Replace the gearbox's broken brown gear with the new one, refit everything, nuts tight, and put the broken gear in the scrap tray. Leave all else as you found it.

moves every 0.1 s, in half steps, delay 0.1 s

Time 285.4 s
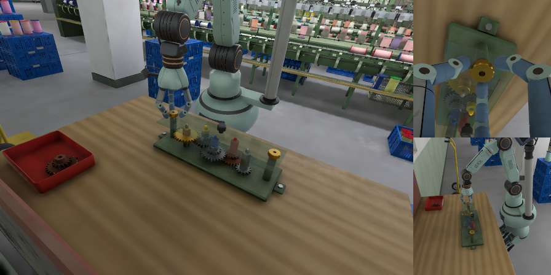C533 R479582411500600500563500577039t500473647i524514646m476513646e510466472

hold
hold
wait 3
R500502500
hold
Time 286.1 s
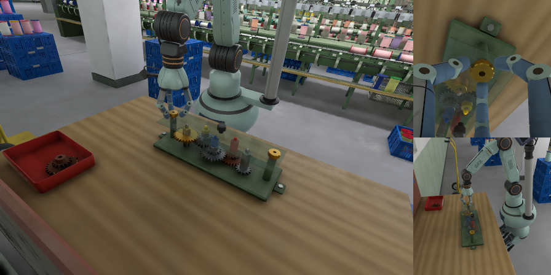C533 R479583411500600500562500578039t500473647i524514646m476513646e510466472

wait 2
Rt500505500i496498500m504498500
R500500500500502500500
R500500500500504500500t500505500i496498500m504498500
R500500500500506500500t500502500i496498500m504498500
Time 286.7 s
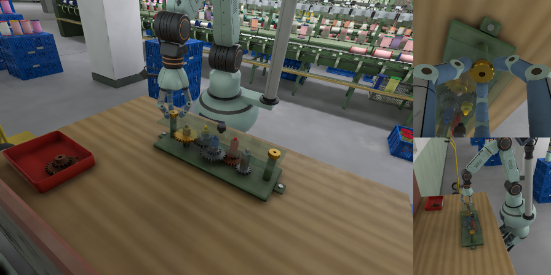C533 R479583411500600500563500578032t500477647i521512646m479512647e510466471

R500500500500510500500t500507497i492495496m509495496
R500500500500524500500t500523488i474485483m526485483
R500500500500558500500t500534478i462478467m538478467
R500498500500592500500t500533478i462479468m537477467
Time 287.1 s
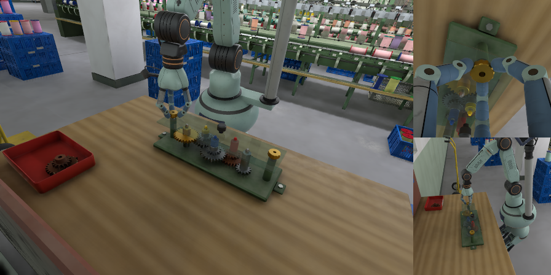C533 R479583411500600500574500567025t500480646i518510645m483511645e510466471

R500498500500608500500i462479468
R500498503500608500500t500533478i460479466m537475466
R501496502498610501500t500534477i459478464m538475464
R501496502500610500500t500534476i458478463m538474463
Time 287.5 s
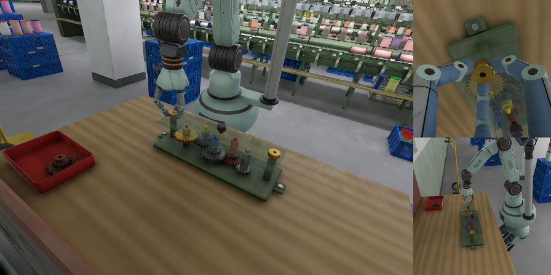C533 R479583411500600500600500494024t500481645i518509645m484511645e510466471

R501498502500610500500
R501498502500612500500
R501496502500612500500
R500496500500608500500
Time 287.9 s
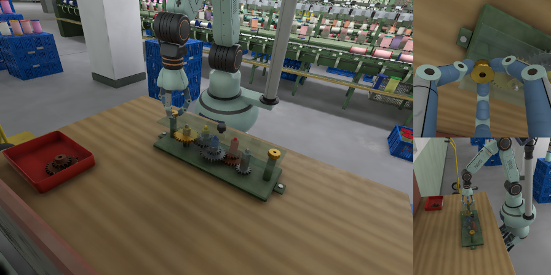C533 R479583411500600500562500422024t500481645i518510645m483511645e510466471

R500496500500608500500t500534477i459479464m538475464
R500496500498608501500
R500496500498592501500
R502496499500572500500
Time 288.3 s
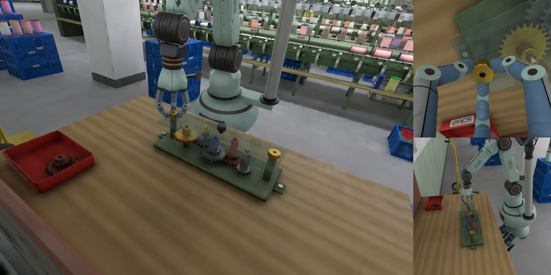C533 R479583411500600500487500401024t500481645i518510645m483511645e510466471

R500496500500560500500
R500496500500560500500
R500496500500558500500
R500496500500560500500
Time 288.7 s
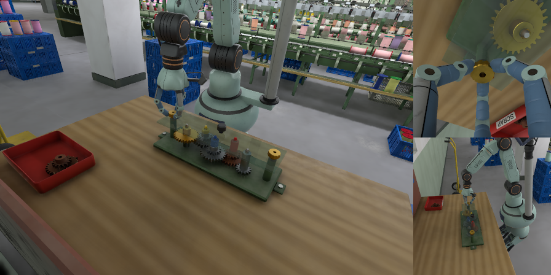C533 R479583411500600500444500417024t500481645i518510645m483511645e510466471

R500496500500562500500
R500496500498560501500
R500496500498558501500m537474464
R500496500500560500500
